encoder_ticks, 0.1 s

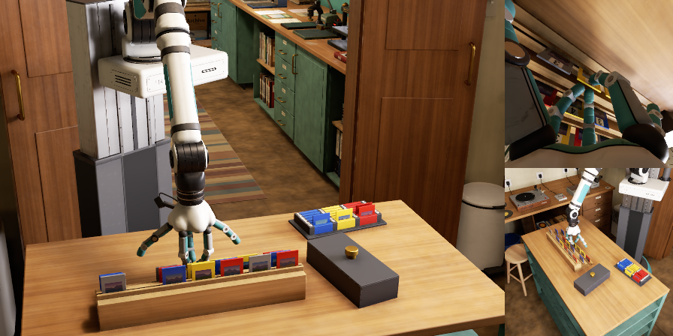R joints 30 62 85 1 33 -73, 566 -290 65, 0 1 -100, 74 67 0, 152, tips 0 -119 127, 14 -4 147, 69 95 129, -10 13 147, -15 -5 146. Torso joints 860. Base. Camera 1633 -1193 858, -65 66 -38, 72 70 0
2389,2756,3015,2055,2422,1221,152,0,-119,127,14,-4,147,69,95,129,-10,13,147,-15,-5,146,860,0,0,2048

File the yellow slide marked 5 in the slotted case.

2388,2763,3014,2052,2413,1226,152,0,-119,127,14,-4,146,69,95,129,-9,13,147,-15,-5,146,860,0,0,2048
